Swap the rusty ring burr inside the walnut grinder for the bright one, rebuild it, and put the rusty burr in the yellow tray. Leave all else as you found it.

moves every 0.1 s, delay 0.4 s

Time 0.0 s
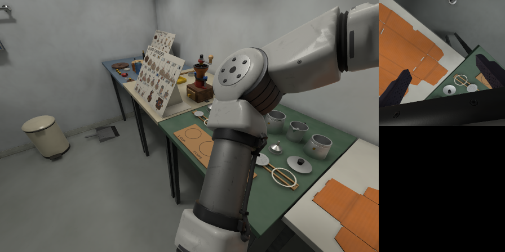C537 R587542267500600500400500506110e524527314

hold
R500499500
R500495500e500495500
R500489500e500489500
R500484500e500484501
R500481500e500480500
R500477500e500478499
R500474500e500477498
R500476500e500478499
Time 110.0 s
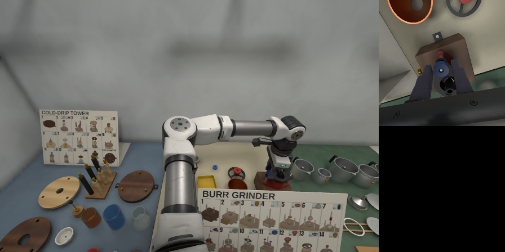C537 R581639354500600500517500599031e494572335

R500500500500523500500
R500500500500547501500
R500500500500555501500
R500500500500555500500
R500501500500555500500
R500501500500556501500
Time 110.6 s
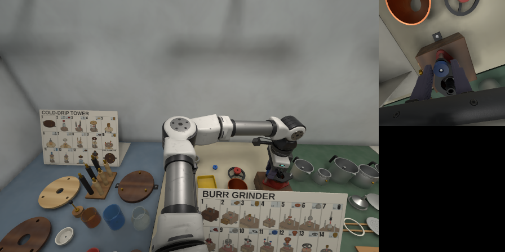C537 R581639354500600500539500592031e494573335

R500500499500556501500
R500500500500555500500
R500500500500555500500
R500500500500556500500e498505500
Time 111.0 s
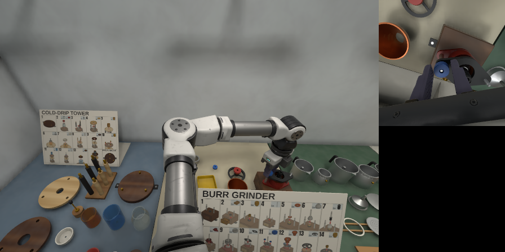C537 R581640354500600500594500533031e494574335

R500500500500556501500
R500500500500555501500
R500499500500555500500
R500500500500556500500
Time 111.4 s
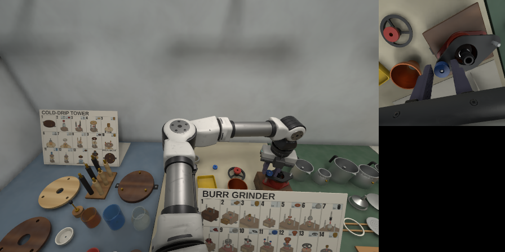C537 R581639354500600500588500452031e493575335

R500500500500556501500
R500500500500555501500
R500500500500555500500
R500501500500555500500
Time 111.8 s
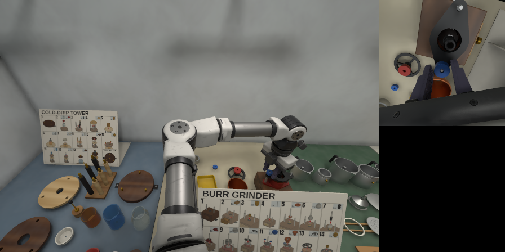C537 R581639354500600500523500403031e493575335

R500501500500556501500
R500500500500556501500
R500500500500555501500
R500500500500555501500
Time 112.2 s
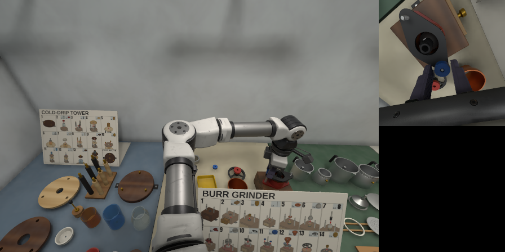C537 R581639354500600500444500417031e493576335

R500500500500556501500
R500500500500552500500e499504500
R500500500500532500500
hold
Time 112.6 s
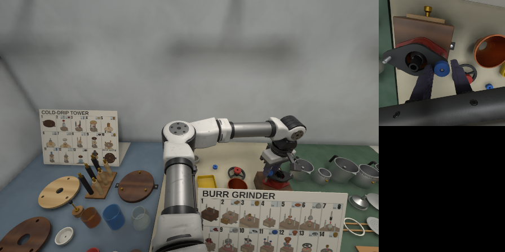C537 R581639354500600500401500486031e493576335

R500499500500502500500
R500500500500500500469
R500500500
hold
